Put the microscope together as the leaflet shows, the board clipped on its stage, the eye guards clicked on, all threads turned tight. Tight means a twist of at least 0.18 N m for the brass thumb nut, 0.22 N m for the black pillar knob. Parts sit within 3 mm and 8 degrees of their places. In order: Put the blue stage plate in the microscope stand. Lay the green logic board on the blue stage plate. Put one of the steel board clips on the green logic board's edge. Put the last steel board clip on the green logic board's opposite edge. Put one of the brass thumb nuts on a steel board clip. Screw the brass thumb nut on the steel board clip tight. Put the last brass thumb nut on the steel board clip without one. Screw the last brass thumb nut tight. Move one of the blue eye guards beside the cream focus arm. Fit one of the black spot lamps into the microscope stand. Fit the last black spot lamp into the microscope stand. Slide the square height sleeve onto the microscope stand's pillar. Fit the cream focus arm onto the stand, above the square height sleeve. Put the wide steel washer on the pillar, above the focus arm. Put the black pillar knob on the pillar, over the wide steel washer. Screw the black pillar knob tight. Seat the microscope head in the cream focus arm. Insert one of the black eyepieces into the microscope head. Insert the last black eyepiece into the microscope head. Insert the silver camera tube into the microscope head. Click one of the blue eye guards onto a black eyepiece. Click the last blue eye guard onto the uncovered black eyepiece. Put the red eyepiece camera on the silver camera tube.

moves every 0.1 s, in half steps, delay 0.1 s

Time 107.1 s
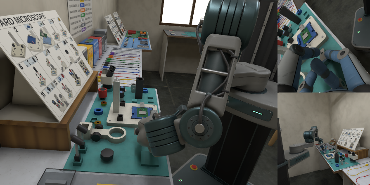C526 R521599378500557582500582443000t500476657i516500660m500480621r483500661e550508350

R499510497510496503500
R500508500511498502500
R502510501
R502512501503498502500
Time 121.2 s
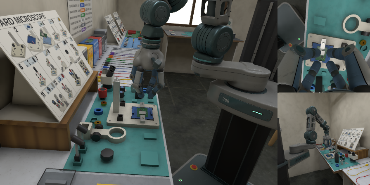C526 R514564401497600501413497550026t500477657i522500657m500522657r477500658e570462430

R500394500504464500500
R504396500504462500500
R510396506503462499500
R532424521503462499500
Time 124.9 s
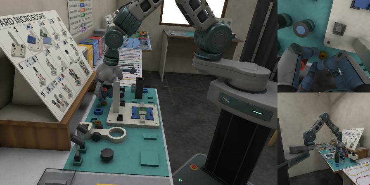C526 R475596432488599508445500416034t500474657i489500637m500526657r474500658e533481435

hold
hold
R494514503
R488528505
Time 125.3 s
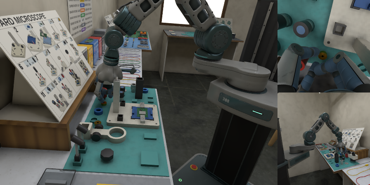C526 R475596432488599508445500416034t500474657i485500632m500526657r474500658e532482435

R486532504
R487526502
R494516503
hold
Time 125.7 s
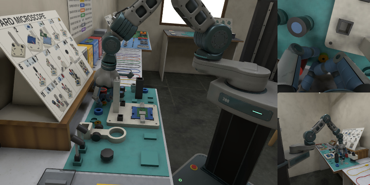C526 R472603433488599508445500416034t500474657i485500631m500526657r474500658e528486434

hold
Rt500503501m500498500
hold
Rt500503501
Rt500503501m500498501
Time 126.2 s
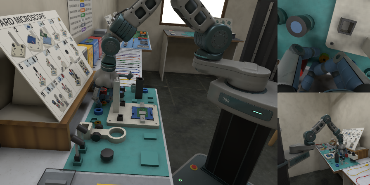C526 R472603433488599508445500416030t500476659i485500631m500524657r474500658e529485434

R499502497t500504500m500498500
Rt500505499m500498500
Rt500508497m500498500
Rt500508496m500498500
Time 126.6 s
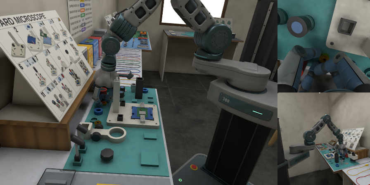C526 R472603433488599508445500416023t500481658i485500631m500523658r474500658e529485434

Rm500498500
Rt500503498m500498500
Rt500501499
Rt500499500
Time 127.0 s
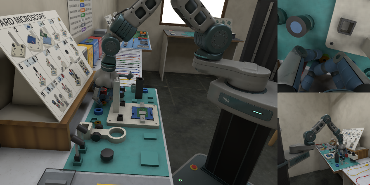C526 R472603433488599508445500416022t500482657i485500631m500522658r474500658e529485434

R501498498t500497500
R505486499t500497501
R511468497500498500500m500498500
R511442497501490498500t500500501
